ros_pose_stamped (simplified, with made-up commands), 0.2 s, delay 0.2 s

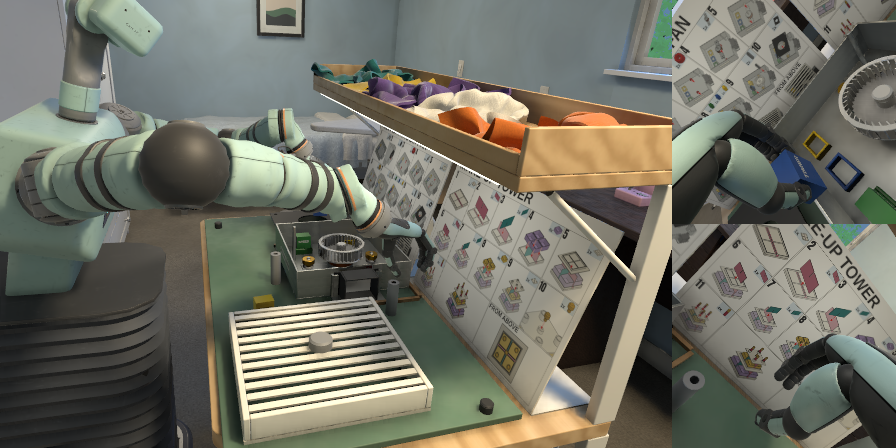R 638 -296 145, 24 0 -97, 97 0 24, 33, tips 13 17 104, 17 62 105, 4 62 105. L 574 89 140, -2 1 -100, -99 11 2, 28, tips 12 -19 104, 18 -59 105, 3 -59 105. Base. Camera 296 -978 521, 27 89 -37, 96 -27 4
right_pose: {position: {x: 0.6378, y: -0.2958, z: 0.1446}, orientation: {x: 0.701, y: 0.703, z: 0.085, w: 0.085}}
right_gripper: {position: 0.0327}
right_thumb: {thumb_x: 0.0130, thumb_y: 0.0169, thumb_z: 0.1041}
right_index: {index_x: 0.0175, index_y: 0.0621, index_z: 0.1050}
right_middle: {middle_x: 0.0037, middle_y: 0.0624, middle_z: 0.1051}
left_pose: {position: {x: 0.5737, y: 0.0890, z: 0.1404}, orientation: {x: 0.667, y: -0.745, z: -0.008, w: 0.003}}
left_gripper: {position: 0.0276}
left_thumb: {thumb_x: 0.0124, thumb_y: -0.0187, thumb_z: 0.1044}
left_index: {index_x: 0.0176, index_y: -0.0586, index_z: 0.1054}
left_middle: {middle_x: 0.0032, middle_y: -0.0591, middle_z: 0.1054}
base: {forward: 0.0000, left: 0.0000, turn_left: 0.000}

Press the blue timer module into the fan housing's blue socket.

right_pose: {position: {x: 0.6378, y: -0.2959, z: 0.1445}, orientation: {x: 0.700, y: 0.704, z: 0.085, w: 0.085}}
right_gripper: {position: 0.0329}
right_thumb: {thumb_x: 0.0131, thumb_y: 0.0166, thumb_z: 0.1041}
right_index: {index_x: 0.0174, index_y: 0.0622, index_z: 0.1050}
right_middle: {middle_x: 0.0037, middle_y: 0.0625, middle_z: 0.1051}
left_pose: {position: {x: 0.5902, y: 0.0639, z: 0.0755}, orientation: {x: 0.708, y: -0.706, z: -0.001, w: -0.002}}
left_gripper: {position: 0.0127}
left_thumb: {thumb_x: 0.0165, thumb_y: -0.0543, thumb_z: 0.0892}
left_index: {index_x: 0.0168, index_y: -0.0338, index_z: 0.0961}
left_middle: {middle_x: 0.0037, middle_y: -0.0456, middle_z: 0.1007}
base: {forward: 0.0000, left: -0.0001, turn_left: 0.000}
